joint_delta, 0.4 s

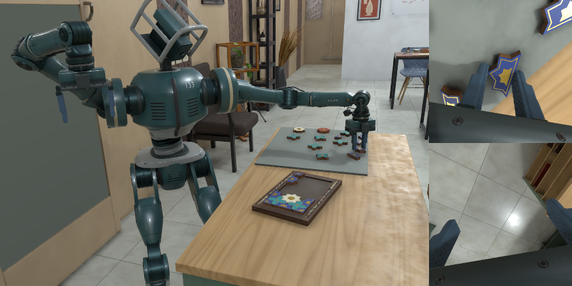R joints -25 134 46 93 -49 98 -147, 412 -290 1153, 0 0 -100, 0 100 0, 110. L joints -36 71 52 59 -111 92 123, 206 758 830, 1 2 -100, 19 98 2, 31. Torso joints 329. Base. Camera 1427 -256 1384, -90 28 -32, 31 95 -5

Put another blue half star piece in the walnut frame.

L492502530524492528515471 B500500500
